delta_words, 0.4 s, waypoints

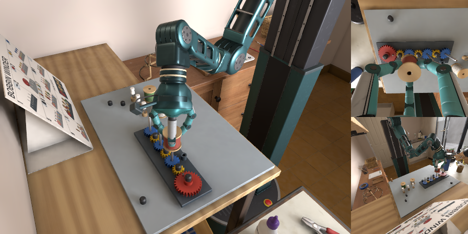R -2 469 466, -1 100 0, 1 0 100, 38, tips 0 -27 151, 23 13 152, -24 14 152. Base. Camera 1537, 1 66 75, 100 -1 0

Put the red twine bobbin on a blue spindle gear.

R right 1 down 33 tipaway 0 close 15t500506498i491495496m508495497 B500500500
